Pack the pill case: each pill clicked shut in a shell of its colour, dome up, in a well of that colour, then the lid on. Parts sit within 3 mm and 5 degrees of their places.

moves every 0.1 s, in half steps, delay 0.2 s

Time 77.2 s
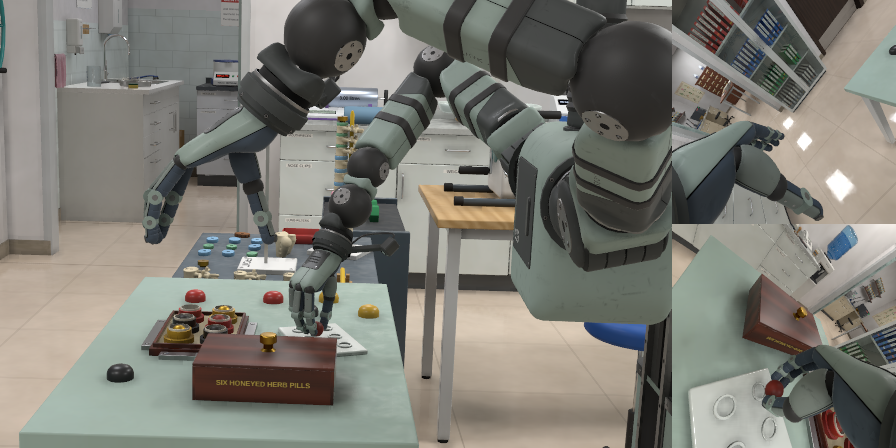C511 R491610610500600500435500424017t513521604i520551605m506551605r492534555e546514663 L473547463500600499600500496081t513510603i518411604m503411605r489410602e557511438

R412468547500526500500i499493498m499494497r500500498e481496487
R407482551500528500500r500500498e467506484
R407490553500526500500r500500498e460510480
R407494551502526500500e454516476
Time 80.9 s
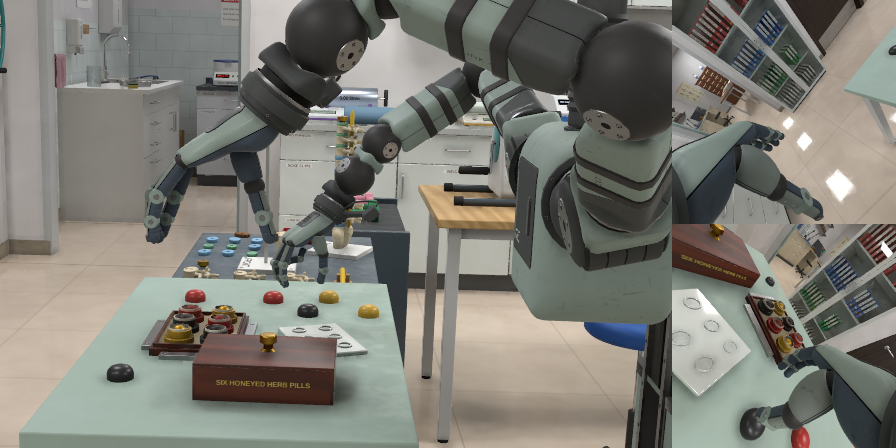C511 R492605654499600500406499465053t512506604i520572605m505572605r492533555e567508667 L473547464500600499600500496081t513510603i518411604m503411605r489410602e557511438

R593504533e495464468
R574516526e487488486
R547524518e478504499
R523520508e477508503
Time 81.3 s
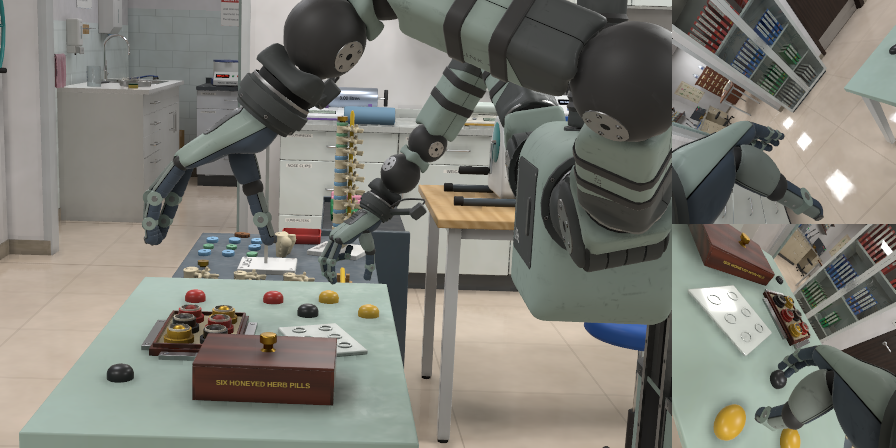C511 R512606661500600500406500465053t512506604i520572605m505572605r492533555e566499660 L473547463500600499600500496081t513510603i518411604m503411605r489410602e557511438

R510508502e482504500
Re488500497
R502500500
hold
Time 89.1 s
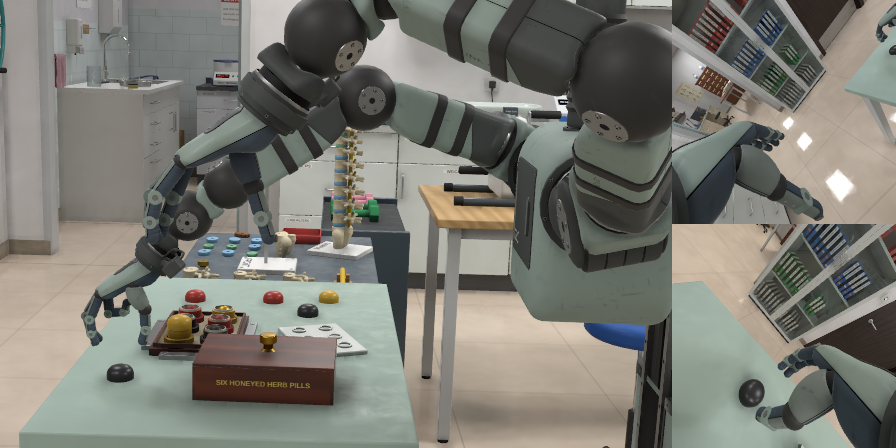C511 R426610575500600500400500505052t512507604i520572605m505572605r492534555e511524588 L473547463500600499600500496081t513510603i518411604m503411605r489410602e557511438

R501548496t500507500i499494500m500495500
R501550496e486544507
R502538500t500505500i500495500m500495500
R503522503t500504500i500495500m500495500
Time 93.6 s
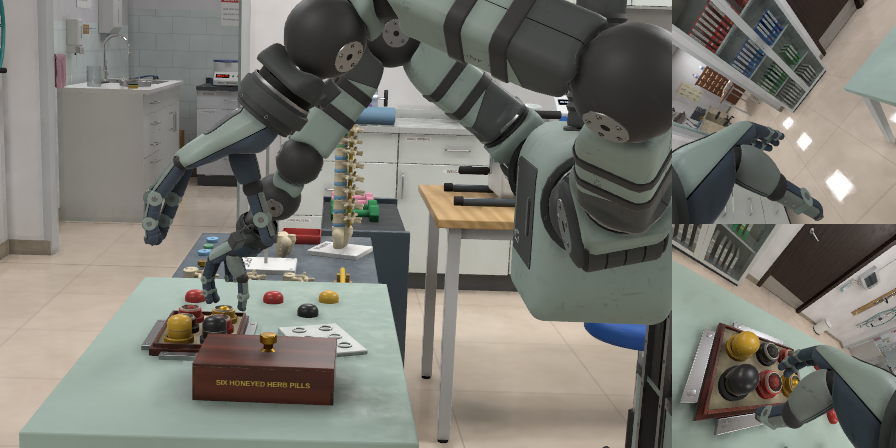C511 R461605620500600500423500564052t512507605i520572606m505572606r492534555e522501606 L473547463500600500600500496081t513510603i518411604m503411605r489410602e557511438

R557500594
R557500594
R558500592
R558500592
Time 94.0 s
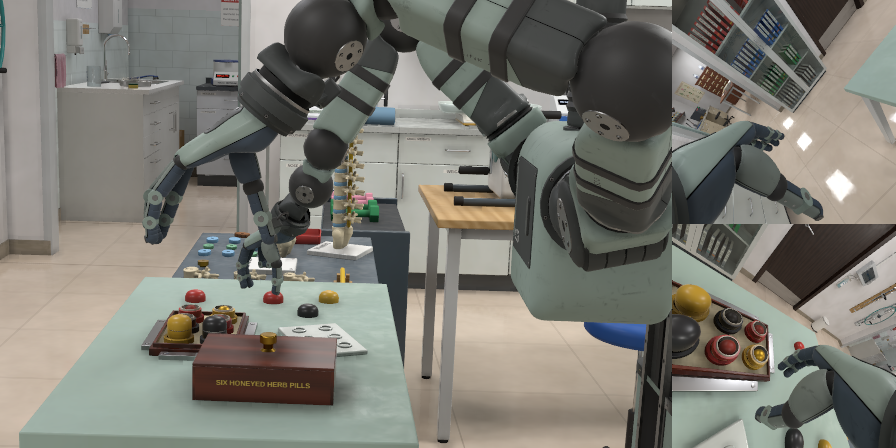C511 R473605641500600500423500564052t512507605i520572606m505572606r492534555e528496621 L473547463500600499600500496081t513510603i518411604m503411605r489410602e557511438

R556500592
R556500592498500500500
R555498594
R555500594
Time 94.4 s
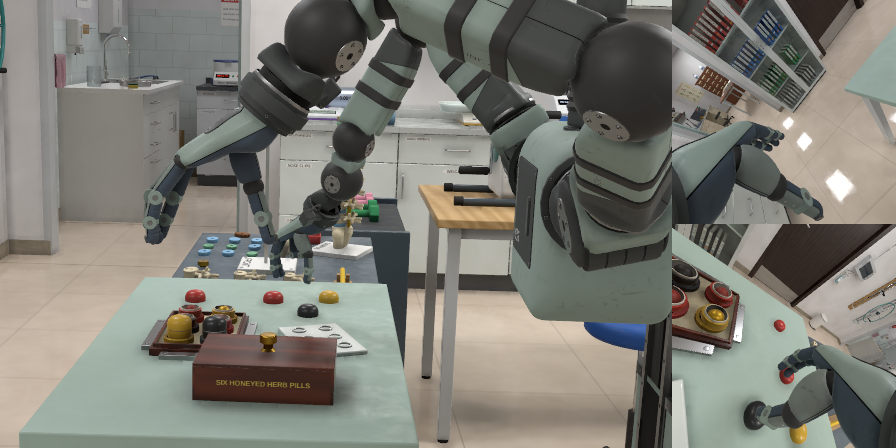C511 R485605661500600500423500564052t512507605i520572606m505572606r492534555e537495637 L473547463500600499600500496081t513510603i518411604m503411605r489410602e557511438

R556506590
R547514575
R532522553
R518522529
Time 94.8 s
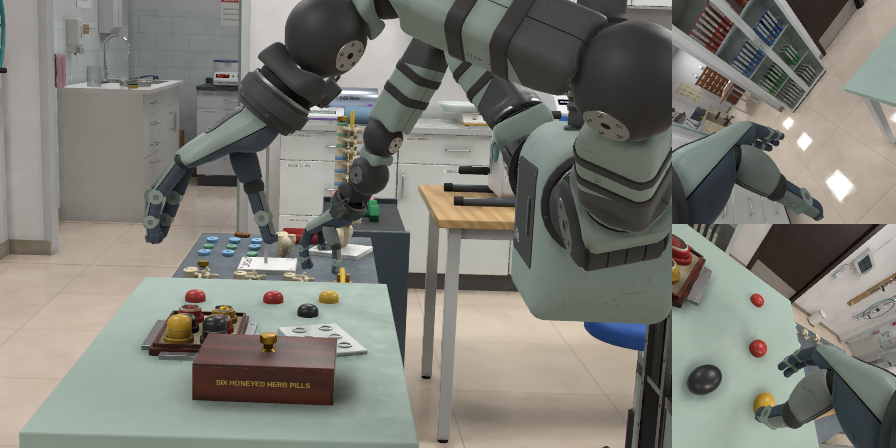C511 R497606681500600500423500564052t512507605i520572606m505572606r492534555e548497650 L473547463500600499600500496081t513510603i518411604m503411605r489410602e557511438

R508512510
hold
hold
hold
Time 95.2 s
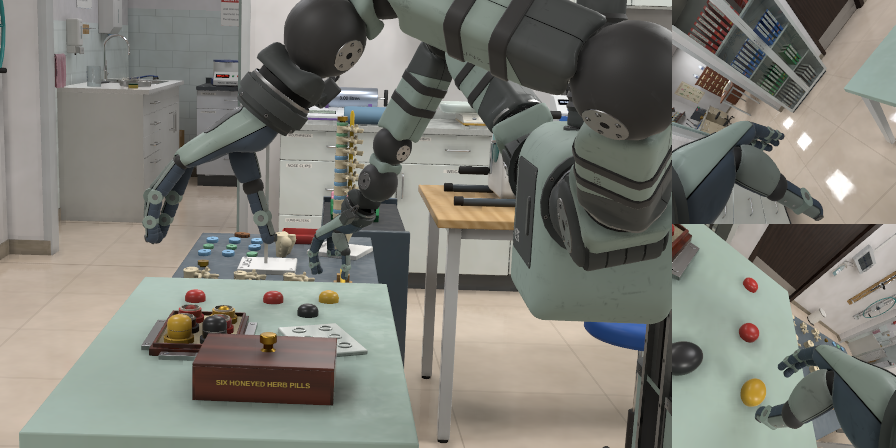C511 R499610685500600500423500564052t512507605i520572606m505572606r492534555e548500654 L473547463500600499600500496081t513510603i518411604m503411605r489410602e557511438

hold
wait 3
R500498498
hold
R502500499
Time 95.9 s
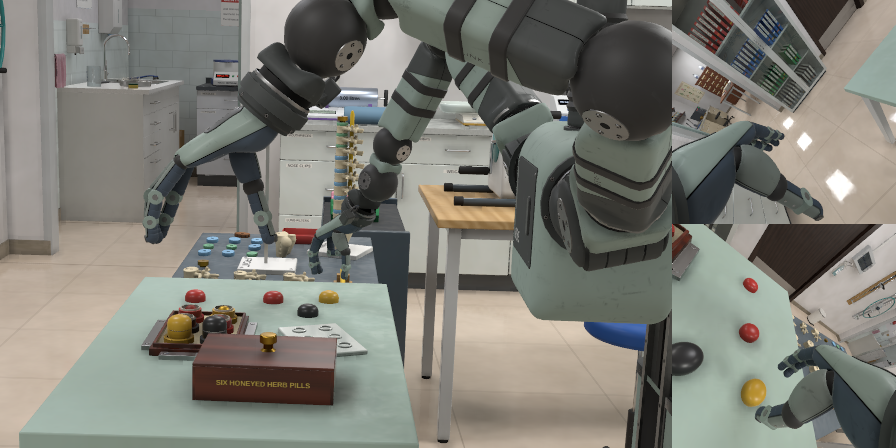C511 R499610685500600500424500564052t512507605i520572606m505572606r492534555e548500653 L473547463500600499600500496081t513510603i518411604m503411605r489410602e557511438

hold
hold
R500524502t500502500i500499500m500498500
R498548501t500505500i500496500m500495500
R500550502m500495500
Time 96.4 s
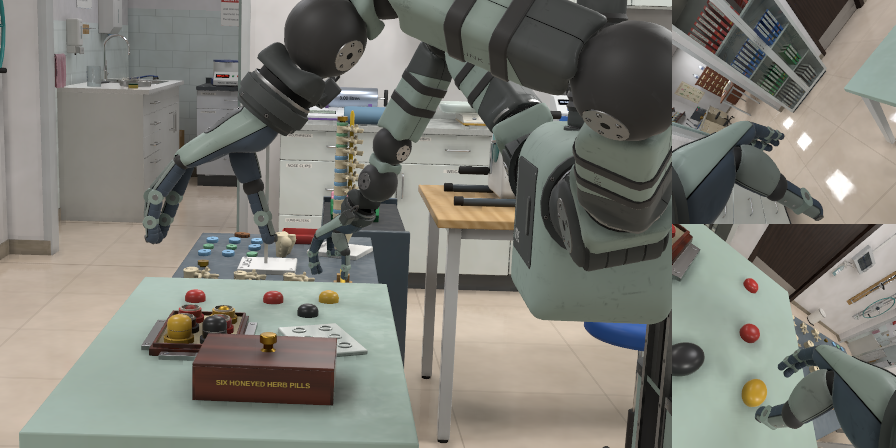C511 R499610685500600500423500564052t512507605i520572606m505572606r492534555e547501654 L473547463500600499600500496081t513510603i518411604m503411605r489410602e557511438

R500538502t500505500i500496500m500494500
R502522500t500504500i500495500m500494500
R502510499t500504500i500495500m500494500
Rt500504500i500495500m500494500
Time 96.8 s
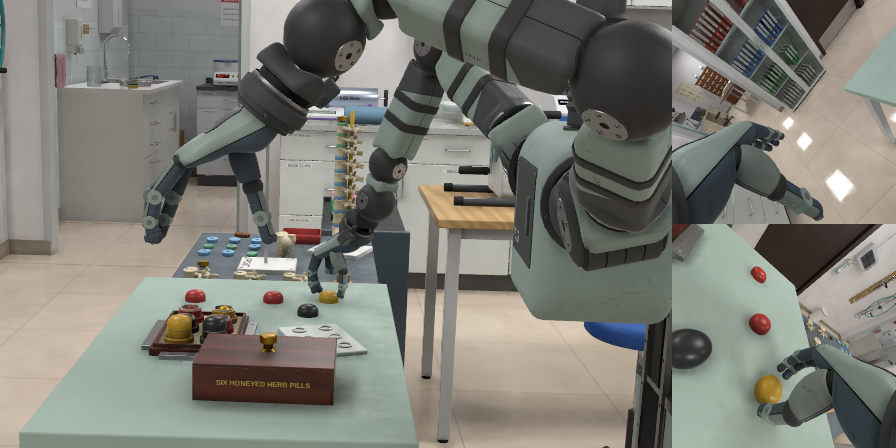C511 R498620685500600500424500564042t513512605i520568606m505566606r492534555e544508658 L473547464500600499600500496081t513510603i518411604m503411605r489410602e557511438

R502496499t500504500i500494500m500494500
R502480499t500499500i500494500m500499500
R499458498i500494500m500500499
R485438484t500503499i500499499m500497498
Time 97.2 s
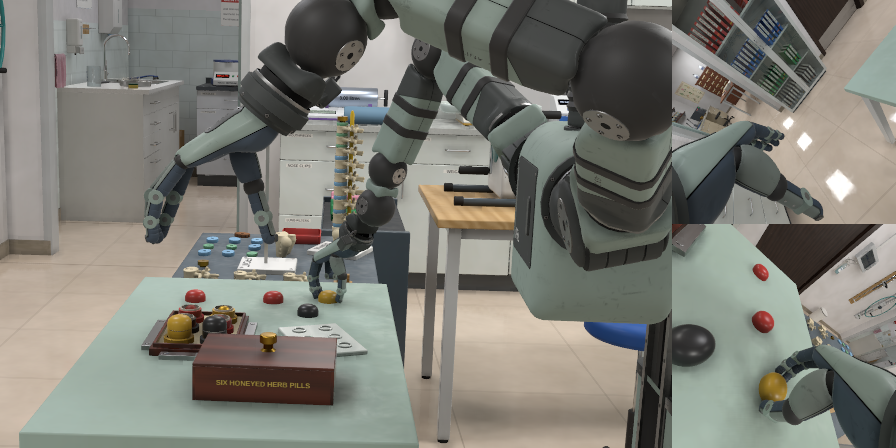C511 R498620685500600500424500564034t513514605i520561606m505560606r492534555e544507657 L473547463500600499600500496081t513510603i518411604m503411605r489410602e557511438

R471426466t501510498i500498499m500494498
R455434448t501512498m500494499r500500497e494456447
R443450437t501509499m500495499
R437466431t500509499i499496499
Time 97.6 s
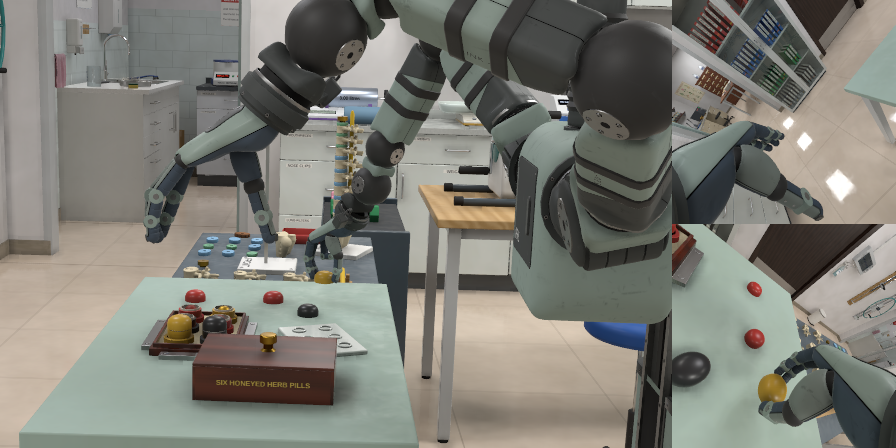C511 R493607680500600500423500564032t513514604i520560605m506559605r492534555e545497648 L473547463500600499600500496081t513510603i518411604m503411605r489410602e557511438

R435476429r500500498
R434484426r500500498
R434488426t500510499m499494499r500500498
R434492426r500500498
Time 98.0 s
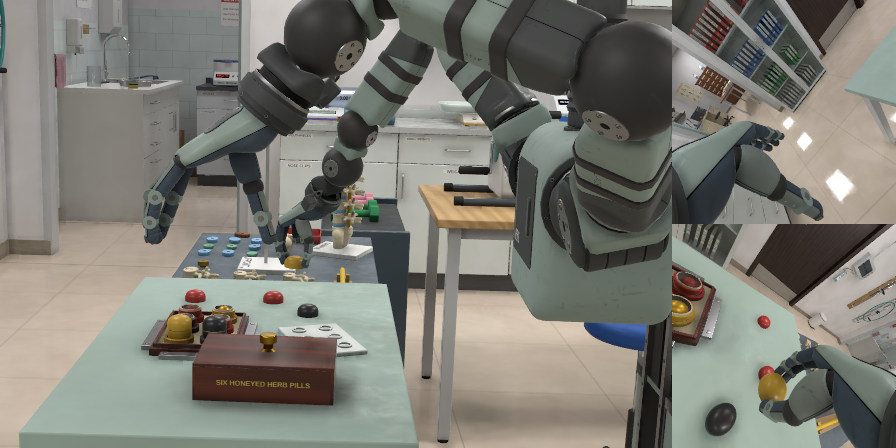C511 R479600664500600500423500564032t513515604i520560605m506559605r492534551e537495635 L473547463500600499600500496081t513510603i518411604m503411605r489410602e557511438

R433496428
R433504428502500500500m500494498r499501498
R438510433
R455520450t501511498
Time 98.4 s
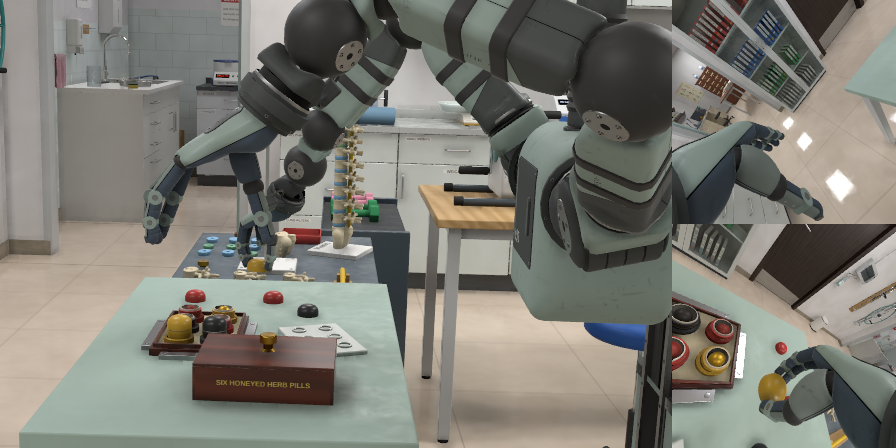C511 R464599647500600500423500564032t513515605i520559605m505559606r492534549e527498622 L473547463500600499600500496081t513510603i518411604m503411605r489410602e557511438

R476526472r500501499
R490518489t501512498
Rt500512498i500496500m500494498r500501499
hold
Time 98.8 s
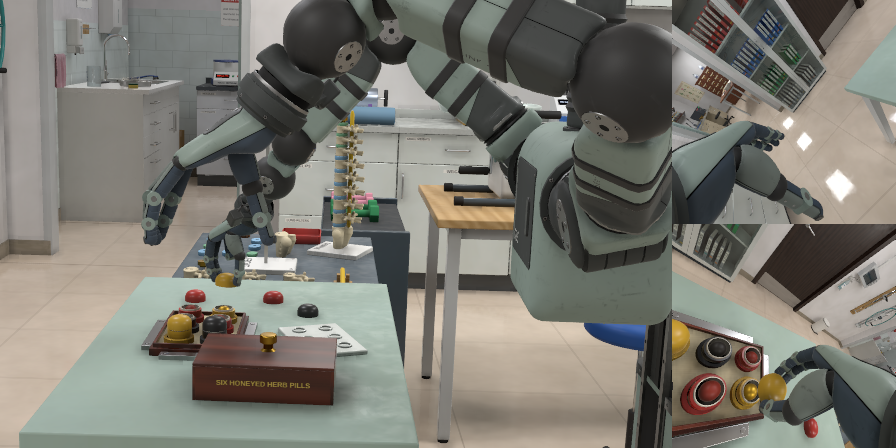C511 R455604637501600500423500564031t513515605i520559605m505559606r491535548e521503617 L473547463500600499600500496081t513510603i518411604m503411605r489410602e557511438

hold
Ri499495499m500493498
hold
hold
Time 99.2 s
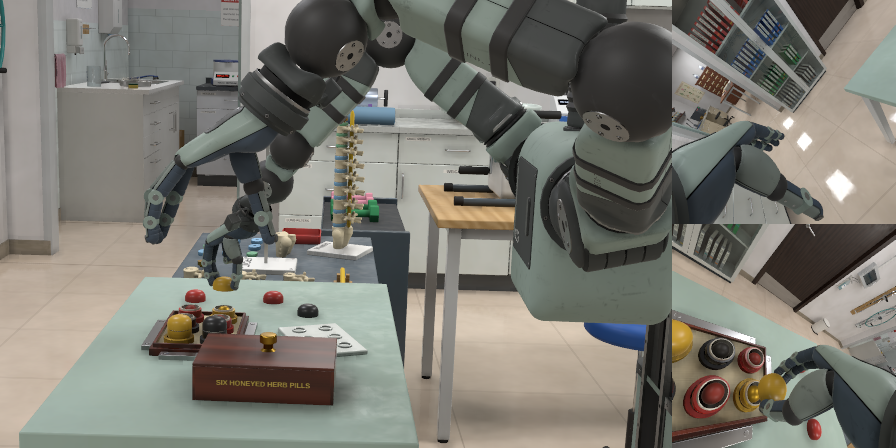C511 R455604637500600500423500564031t513515605i520559606m505559606r491536547e521503617 L473547463500600499600500496081t513510603i518411604m503411605r489410602e557511438

hold
hold
R503500503
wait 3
R501526502t500506499i500498500m500496499
R501548502t500499500i500499500m500499500
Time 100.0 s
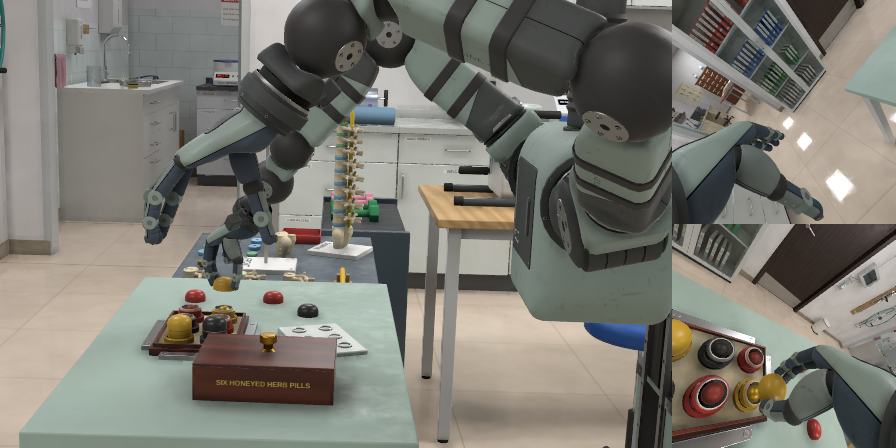C511 R455604637500600500423500564031t513515605i520559605m505559606r491536547e521503617 L473547463500600499600500496081t513510603i518411604m503411605r489410602e557511438

R501542502i500501500m500501500
R500522502
R502510500t500500499i500502500m500502500
R504504501t500499500i500502500
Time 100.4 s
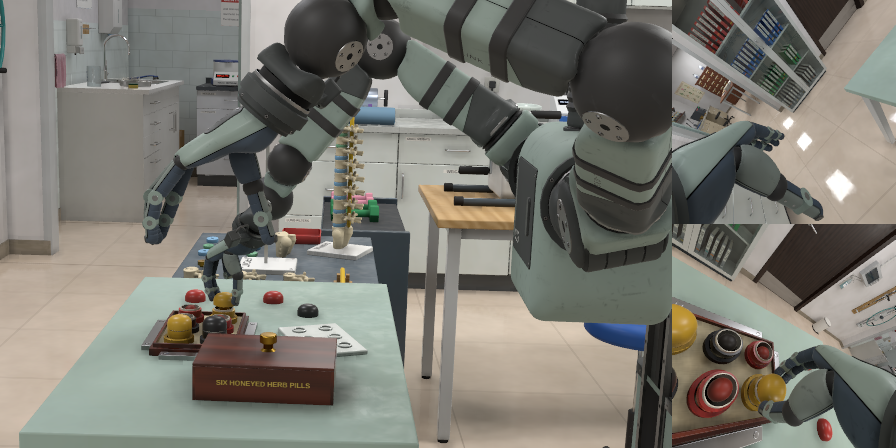C511 R455612637500600500423500564034t513513605i520560606m505560606r491536547e517508617 L473547463500600499600500496081t513510603i518411604m503411605r489410602e557511438

Rt500495500i500505500m500505500
R501502502i500506500m500507500r500499504
Rt500498500
Rt500501500r500499504
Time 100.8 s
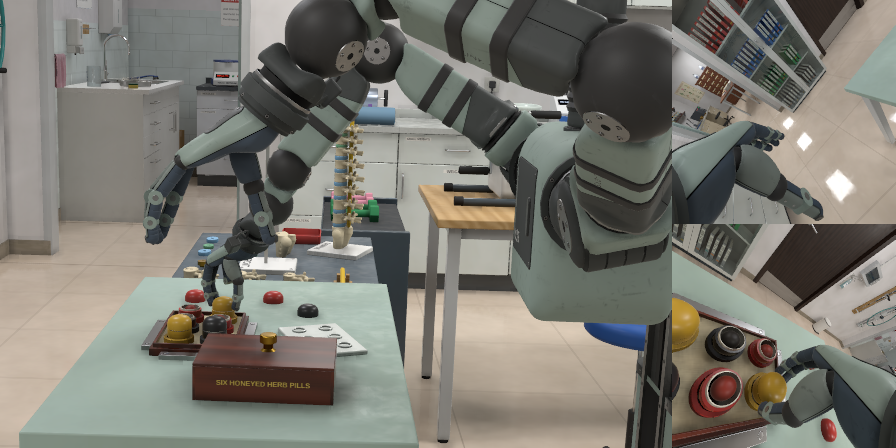C511 R455613637500600500423500564040t513510605i520564606m505563606r491536547e517509617 L473547463500600499600500496081t513510603i518411604m503411605r489410602e557511438

R504496501i500502500r500499504
R505482505t500498500i500505500m500504500r500499504
R507468512t500497500r500499504
R518468537
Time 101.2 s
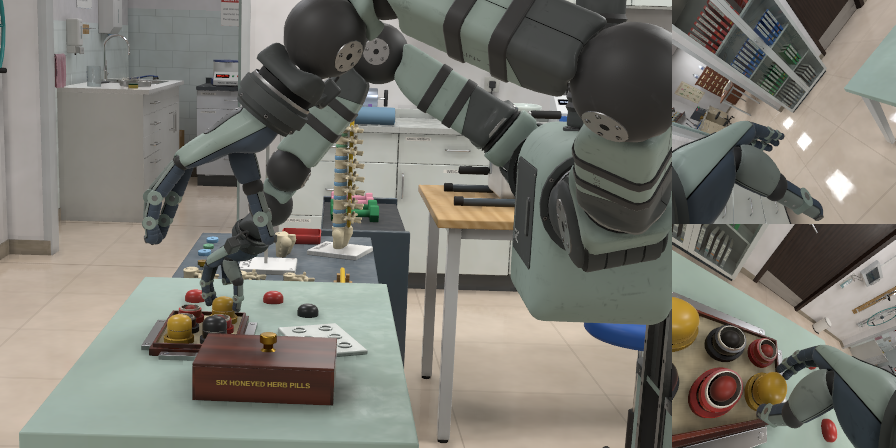C511 R455613638500600500423500564045t513510605i520568606m505568606r491534552e517508618 L473547463500600499600500496081t513510603i518411604m503411605r489410602e557511438

R529478567t500498500
R537488585
R541496592
R543500593
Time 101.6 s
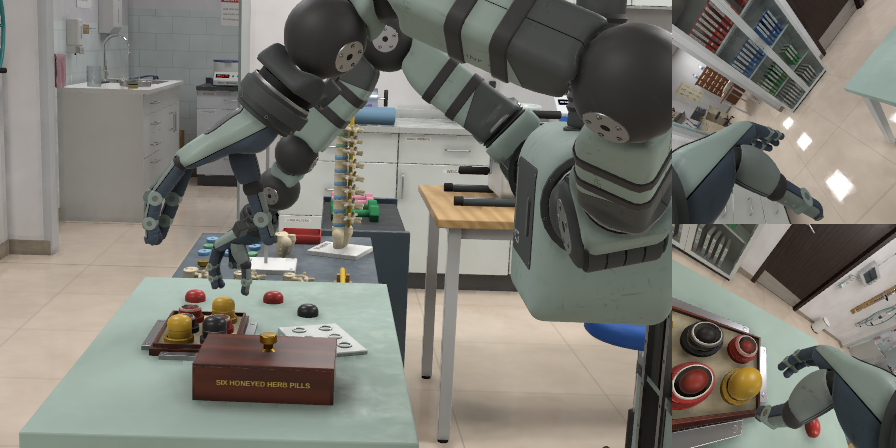C511 R459607648500600500423500564052t513507605i520572606m505571606r491534556e523503626 L473547463500600500600500496081t513510603i518411604m503411605r489410602e557511438

R541500592
R540500590
R539502586
R529512565498500500500
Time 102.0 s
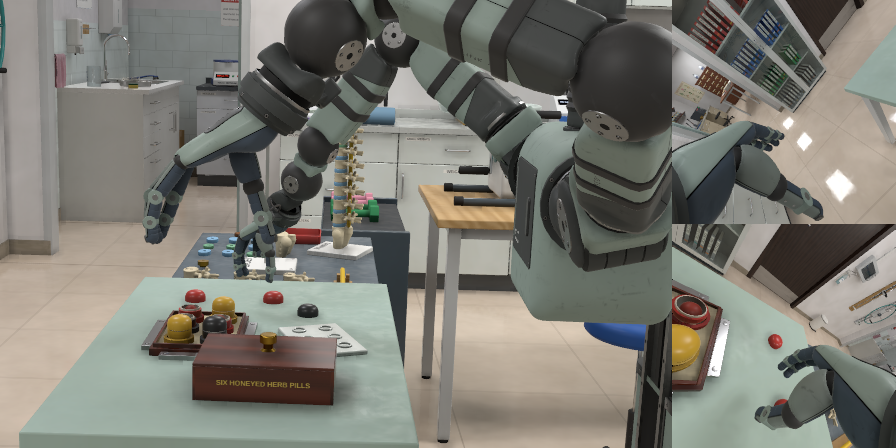C511 R468607669500600500423500564052t513507605i520572606m505571606r491534556e529503639 L473547463500600499600500496081t513510603i518411604m503411605r489410602e557511438

R517518539
R510512517
R505504505
hold
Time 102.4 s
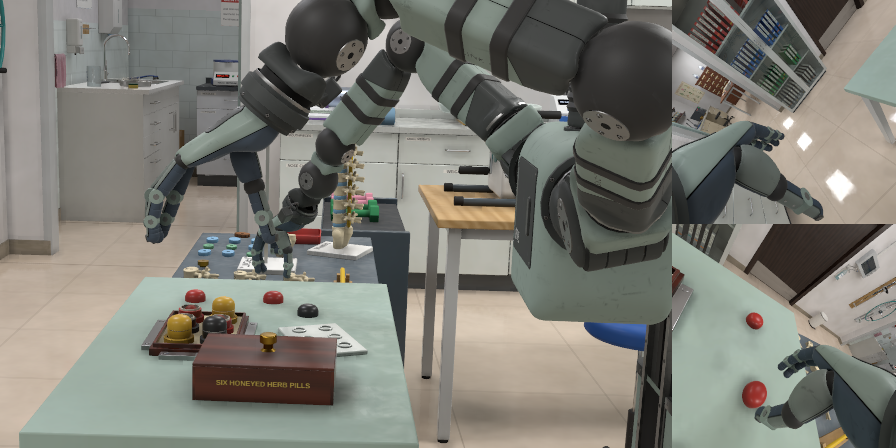C511 R473610681500600500423501564052t513507605i520572606m505571606r491534556e532506645 L473547463500600499600500496081t513510603i518411604m503411605r489410602e557511438

R502498500
R502498500
hold
hold
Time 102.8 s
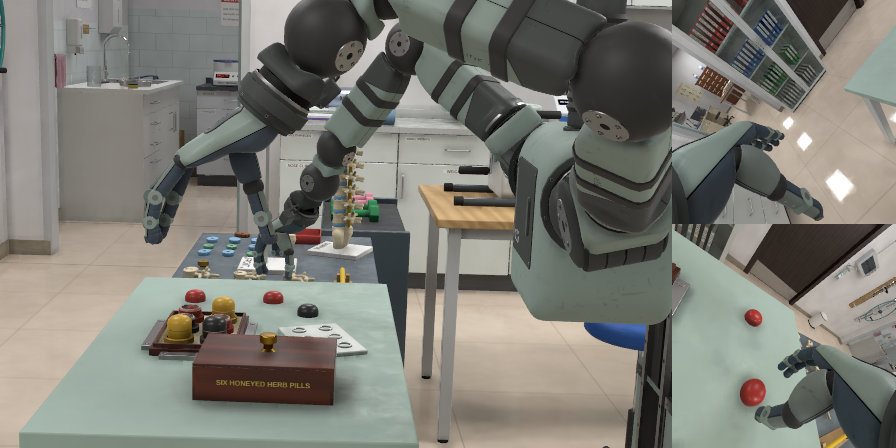C511 R473610681500600500423500564052t513507605i520572606m505571606r491534556e532506645 L473547463500600499600500496081t513510603i518411604m503411605r489410602e557511438

hold
R502498499
R500498498
R500498498
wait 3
